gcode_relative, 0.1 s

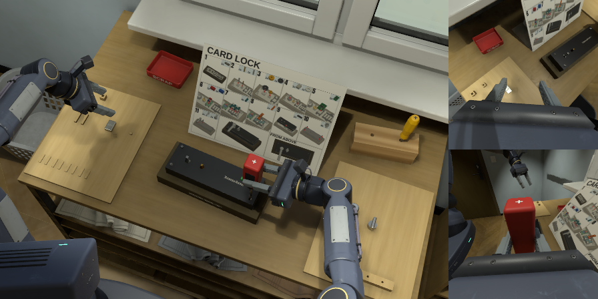R 502 -159 231, 7 95 -31, 100 -7 1, 42. L 568 289 230, 40 -40 -82, -71 -71 0, 68. Base. Camera -81 -298 1413, 46 17 -87, 36 -93 1

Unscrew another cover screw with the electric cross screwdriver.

T1 G91 G1 X0.0 Y0.0 Z0.0 A0.0 B0.0 C0.0 S31.9
